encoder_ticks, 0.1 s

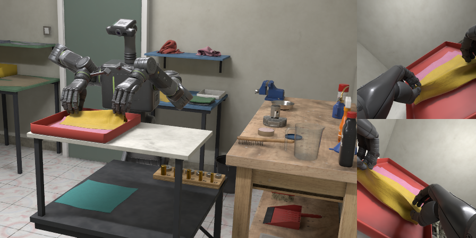R joints 120 6 -114 63 -108 53 -105, 699 12 360, 32 9 -94, 95 -6 31, 15, tips 15 33 124, 21 62 125, 4 65 125, -13 63 122, -28 65 109. L joints 89 24 -44 61 52 -71 17, 724 190 382, 25 -16 -95, -95 14 -28, 0, tips 16 -45 122, 22 -57 125, 4 -54 124, -12 -52 122, -28 -54 110. Torso joints 253. Base. Camera 2230 745 767, -95 -20 -25, -22 98 3
3418,2115,756,2768,823,2650,855,15,15,33,124,21,62,125,4,65,125,-13,63,122,-28,65,109,3061,2321,1549,2742,2634,1235,2245,0,16,-45,122,22,-57,125,4,-54,124,-12,-52,122,-28,-54,110,253,0,0,2048

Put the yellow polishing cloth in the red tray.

3418,2114,756,2767,824,2650,854,11,15,39,122,21,58,124,4,63,124,-13,59,122,-28,61,109,3061,2321,1549,2742,2634,1235,2245,0,18,-64,112,21,-43,120,4,-51,122,-12,-52,122,-28,-54,110,253,0,0,2048
